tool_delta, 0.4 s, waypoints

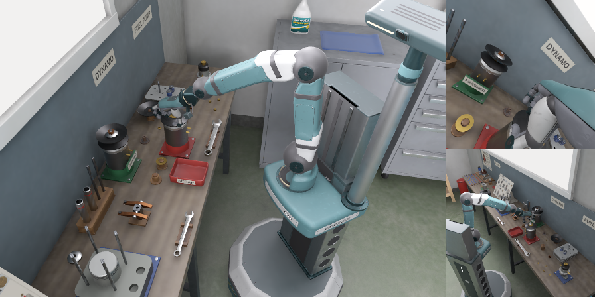R -203 817 1010, -18 98 6, -91 -20 38, 31, tips 16 15 107, 16 78 108, 6 44 74. Base. Camera 986, 1 68 73, 100 -1 0

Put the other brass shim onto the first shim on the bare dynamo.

R559488581511480452501t500500500i500500500m500500500 B500500500
